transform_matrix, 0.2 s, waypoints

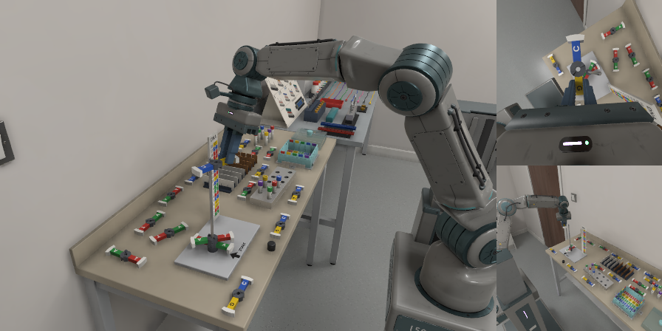R 105 -555 1110, 30 -15 -94, -44 -90 0, 14. Base. Camera 815 -222 1491, -83 -32 -46, -37 93 2
matrix: 0.846 -0.439 0.301 0.105 -0.413 -0.898 -0.151 -0.555 0.337 0.003 -0.942 1.110; gripper: 0.014
base: 0.000 0.000 0.000

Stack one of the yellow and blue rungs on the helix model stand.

matrix: 0.889 -0.327 0.321 0.080 -0.308 -0.945 -0.109 -0.583 0.339 -0.002 -0.941 1.129; gripper: 0.000
